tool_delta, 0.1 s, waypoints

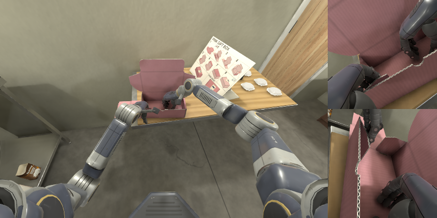R 33 576 517, 0 100 0, -87 0 49, 25, tips 15 27 124, 21 66 125, 4 67 125, -13 67 122, -27 69 109. L -98 543 428, 13 98 14, 4 13 -99, 71, tips 15 -4 125, 21 -92 125, 4 -89 125, -13 -90 121, -27 -91 108. Base. Head 0 49. Camera 1366, 0 75 66, 100 0 0

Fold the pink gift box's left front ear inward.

R500500511499500498498t499503500i500502501m500501500l500500500 L504506500499500500499t500500500i501502501m500500500r500500500l500500500 B500500500 E503500
